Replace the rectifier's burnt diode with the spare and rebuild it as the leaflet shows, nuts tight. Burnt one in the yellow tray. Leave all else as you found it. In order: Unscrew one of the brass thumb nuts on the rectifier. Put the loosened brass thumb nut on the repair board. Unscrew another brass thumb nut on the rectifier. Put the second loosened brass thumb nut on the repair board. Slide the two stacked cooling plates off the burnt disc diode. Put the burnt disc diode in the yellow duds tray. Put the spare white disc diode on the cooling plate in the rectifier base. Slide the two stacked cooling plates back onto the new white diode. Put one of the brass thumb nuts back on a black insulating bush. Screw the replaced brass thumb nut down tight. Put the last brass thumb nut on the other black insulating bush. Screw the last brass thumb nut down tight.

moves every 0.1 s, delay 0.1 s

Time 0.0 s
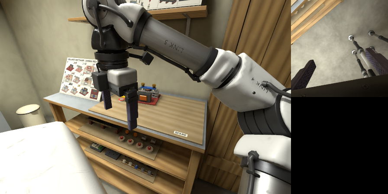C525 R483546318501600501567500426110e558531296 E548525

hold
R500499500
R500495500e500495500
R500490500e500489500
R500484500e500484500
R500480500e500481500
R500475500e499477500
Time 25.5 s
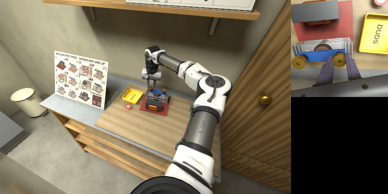C544 R512629401501600500400501504025e555566322 E523544

R500500500500436501500
R500500500500436501500
R500500500500437500500
R500500500500437500500
R500500500500436501500
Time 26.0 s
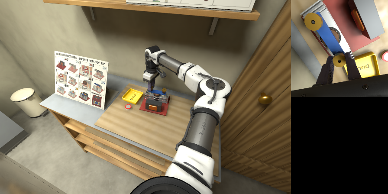C544 R512629401500600500453500412025e555568323 E523544

R500500500500436501500
R500500500500436500500
R500500500500436500500
R500500500500436500500
R500500500500436500500
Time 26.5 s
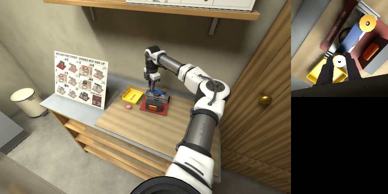C544 R512629401500600500559500419025e555570323 E523544

R500500500500436501500
R500500500500438501500
R500500500500445501500
R500500500500456501510
R500500500500473501509
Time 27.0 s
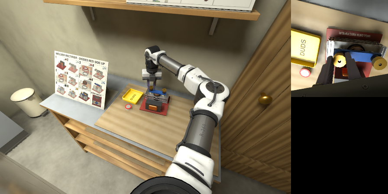C544 R512629401501600500599500513025e555571323 E523544

hold
hold
hold
R499500500
hold
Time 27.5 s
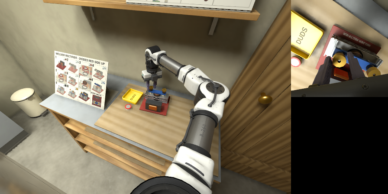C544 R512629401500600500593500536034e556572323 E523544

hold
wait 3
R500500500500516500500
R500500500500534500500
R500500500500550500500
R500500500500558500500
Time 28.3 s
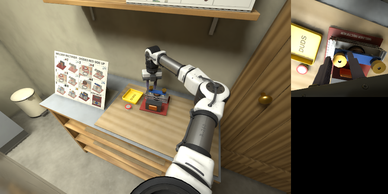C544 R512629401500600500600500506034e556572323 E523544

R500500500500562500500
R501500500499563500500
R501500500499564500500
R500500500500564500500
R499500500500564500500
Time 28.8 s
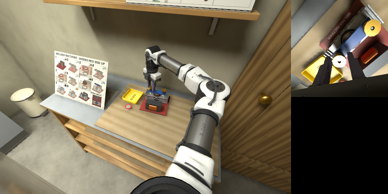C544 R513629401500600500551500414034e555570323 E523544

R500500500500564500500
R500500500499563500500
R500500500499563500500
R500500500500564500500
R500500500500564500500
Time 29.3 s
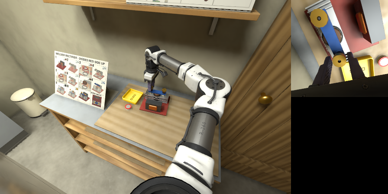C544 R512629401500600500446500416034e555568323 E523544

R501500500500564500500e501499499
R500500500500564500500
R500500500500564500500
R500499500500563500500
R500499500499563500500
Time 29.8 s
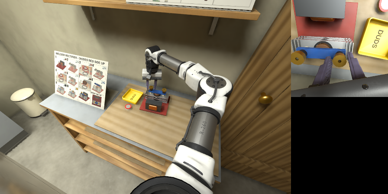C544 R512629401500600500401500513034e555566322 E523544

R500500500499564500500
R500500500500564500500
R500500500500564500500
R500500500500564500500
R500500500500562500500
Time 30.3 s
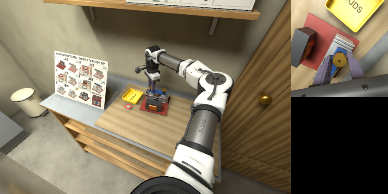C544 R512629401500600500468500595034e554563322 E523544

R500500500500555500500
R500500500499544500466
R500500500499526501500
R500500500500510500500
hold
